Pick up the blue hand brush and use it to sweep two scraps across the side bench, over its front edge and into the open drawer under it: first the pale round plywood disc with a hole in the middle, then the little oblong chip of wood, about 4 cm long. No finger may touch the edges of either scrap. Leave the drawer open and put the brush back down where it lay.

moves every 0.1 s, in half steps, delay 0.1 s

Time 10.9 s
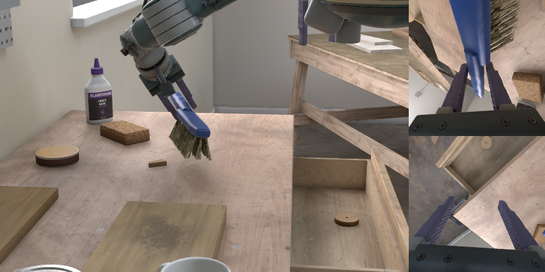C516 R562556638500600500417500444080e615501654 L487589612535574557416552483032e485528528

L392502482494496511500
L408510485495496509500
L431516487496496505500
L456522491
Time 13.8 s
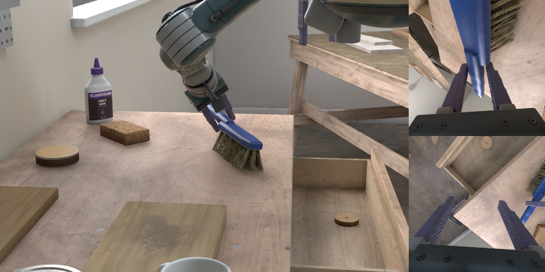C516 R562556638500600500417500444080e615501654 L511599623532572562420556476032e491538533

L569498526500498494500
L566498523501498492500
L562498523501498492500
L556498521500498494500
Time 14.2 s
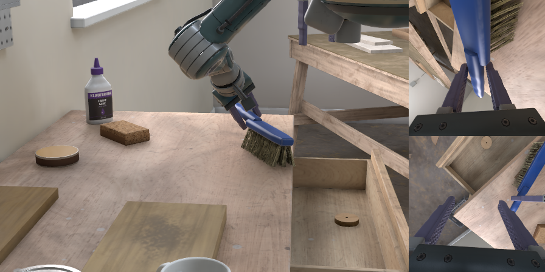C516 R562556638500600500417500444080e615501654 L525599628534570563424560475032e496544537

L552498520501498496500
L550498519501498496500
L547498518499498496500
L533490514499498496500
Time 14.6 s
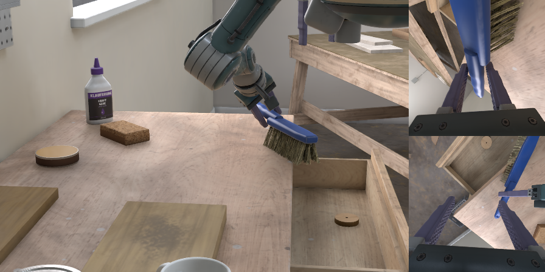C516 R562556638500600500417500444080e615501654 L536599632535568565426562475032e502550541

L520480509
L509472503
L502472501
L498482499
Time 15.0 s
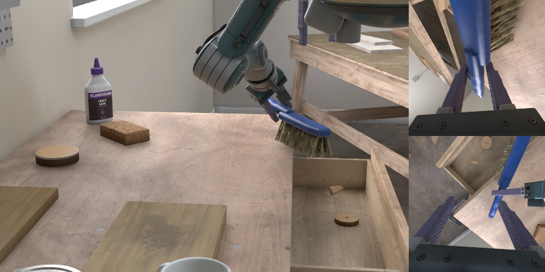C516 R562556638500600500417500444080e615501654 L542595635535567565427564474032e505551543

L500492500
hold
hold
hold
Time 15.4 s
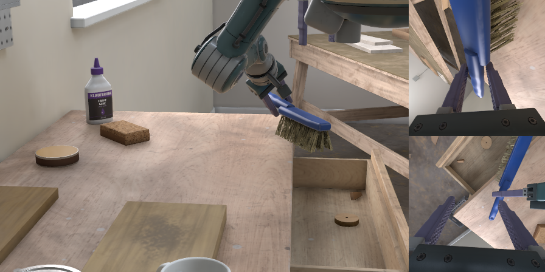C516 R562556638500600500417500444080e615501654 L542593635535567565427564474032e504551543

hold
L490498503499494497500
L480498508499488497500
L466498514498478499500
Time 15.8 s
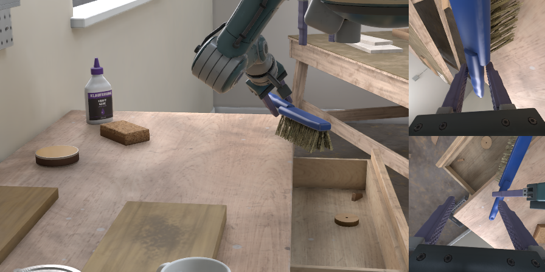C516 R562556638500600500417500444080e615501654 L542593635535567566427564474032e504551543

L451496519499468502500
L445496524500464500500
L444496523498462499500
L442496522498462499500
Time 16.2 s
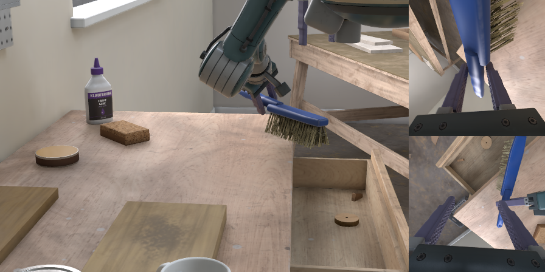C516 R562556638500600500417500444080e615501654 L534592639522567571434564461032e508553542

L442496520500462500500e519510513
L442496520500462500500
L442494520499464497500
L442494520499464497500
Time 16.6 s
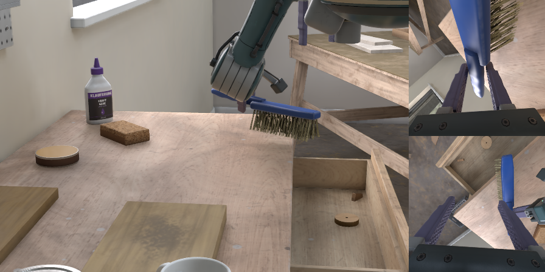C516 R562556638500600500417500444080e615501654 L520592644499567575449564442032e513556545

L442496520500464500500
L445496519500462500500
L445496519500462500500
L444502517500464500500
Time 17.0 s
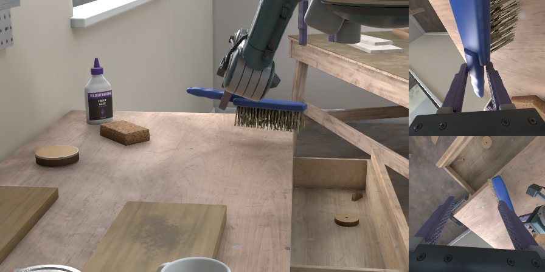C516 R562556638500600500417500444080e615501654 L508591649479567572466564431032e518557551

L451510515501468498500
L465522511499476497500
L480530508499486497500
L492530504
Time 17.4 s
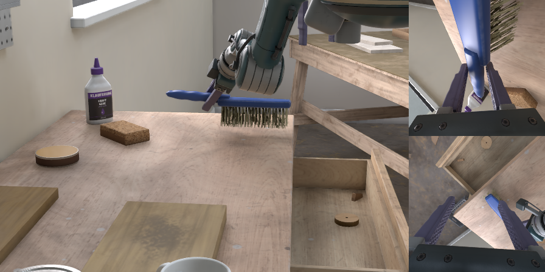C516 R562556638500600500417500444080e615501654 L498594652463567564484564425032e523556558

L500524500
L501514498
hold
hold
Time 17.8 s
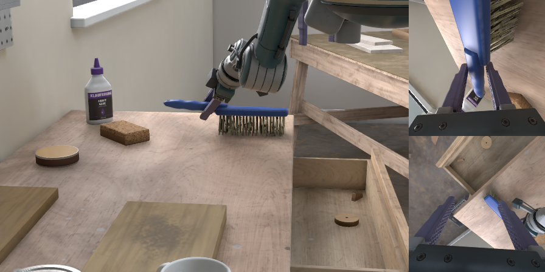C516 R562556638500600500417500444080e615501654 L497599653461567564486564424032e524556559

L500500500502500501524
hold
hold
hold
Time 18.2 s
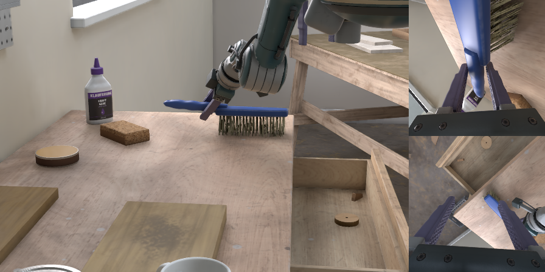C516 R562556638500600500417500444080e615501654 L497599653462566564486564425032e524556559

hold
hold
L500500500500500500524
L504494495
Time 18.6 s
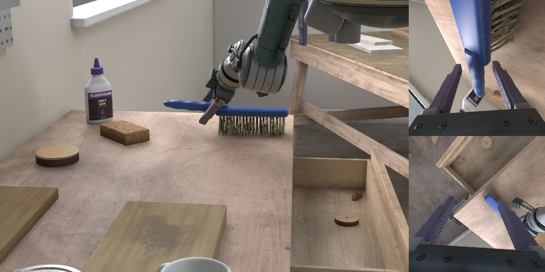C516 R562556638500600500417500444080e615501654 L497599653461566564486564425056e524556559

L508486488
L514478477
L519470470
L522460467
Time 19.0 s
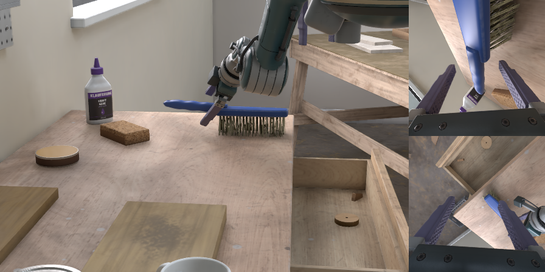C516 R562556638500600500417500444080e615501654 L498596650462566564486564425080e525557556

L520452467e498506474
L519444469e496504480
L517444474e499502489
L513456481
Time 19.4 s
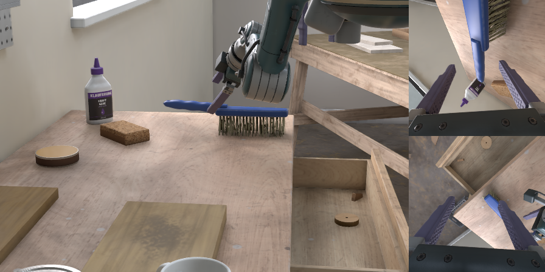C516 R562556638500600500417500444080e615501654 L502586643462566564486564425080e525559550

L506474487
L502488494
hold
hold
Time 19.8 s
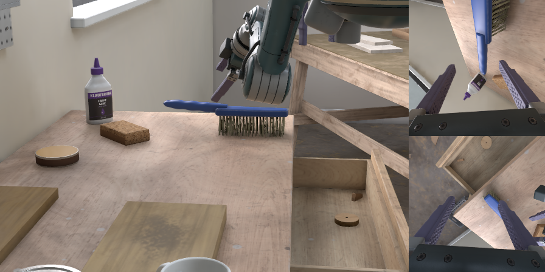C516 R562556638500600500417500444080e615501654 L504579640462566564486564425080e525559549

hold
hold
hold
hold
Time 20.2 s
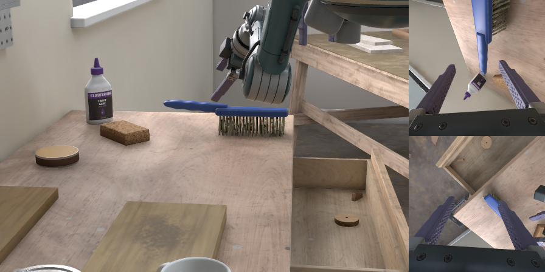C516 R562556638500600500417500444080e615501654 L504579640461566564486564425080e525559549

hold
hold
hold
hold
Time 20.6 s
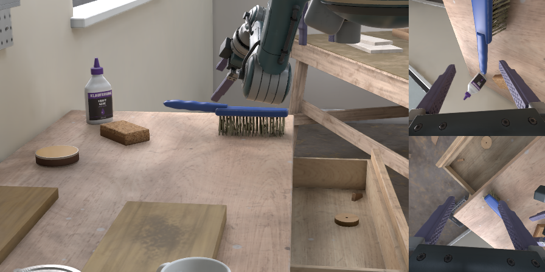C516 R562556638500600500417500444080e615501654 L504579640461566564486564425080e525559549

done
